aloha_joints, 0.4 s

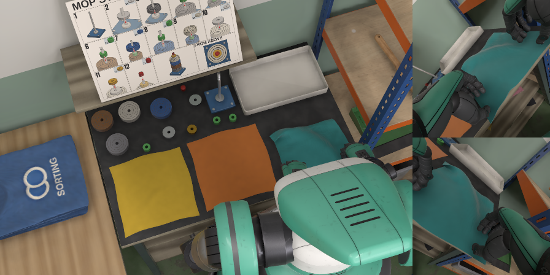R joints -28 31 -6 122 14 -44 13, 346 -224 18, 11 2 -99, 97 20 11, 29, tips 15 25 124, 21 68 125, 4 69 126, -13 69 122, -28 71 109. L joints 10 19 -68 110 -23 -76 63, 310 -45 16, 9 2 -100, -98 17 -9, 28, tips 15 -25 124, 21 -68 125, 4 -68 125, -13 -69 122, -28 -70 109. Torso joints 358. Base. Camera -261 254 1709, 41 -1 -91, -12 -99 -4
[0.179, 0.328, -1.188, 1.914, -0.399, -1.328, 1.094, 0.29, 0.015, -0.025, 0.124, 0.021, -0.068, 0.125, 0.004, -0.068, 0.125, -0.013, -0.069, 0.122, -0.028, -0.070, 0.109, -0.492, 0.535, -0.109, 2.135, 0.237, -0.769, 0.226, 0.30, 0.015, 0.025, 0.124, 0.021, 0.068, 0.125, 0.004, 0.069, 0.126, -0.013, 0.069, 0.122, -0.028, 0.071, 0.109, 0.358, 0.000, 0.000, 0.000]

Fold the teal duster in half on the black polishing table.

[0.178, 0.330, -1.185, 1.917, -0.389, -1.330, 1.090, 0.61, 0.016, -0.002, 0.124, 0.021, -0.080, 0.125, 0.004, -0.080, 0.125, -0.013, -0.080, 0.122, -0.028, -0.082, 0.109, -0.493, 0.536, -0.110, 2.133, 0.238, -0.775, 0.226, 0.63, 0.015, 0.001, 0.124, 0.021, 0.080, 0.125, 0.004, 0.081, 0.126, -0.013, 0.081, 0.122, -0.027, 0.082, 0.109, 0.358, 0.000, 0.000, 0.000]
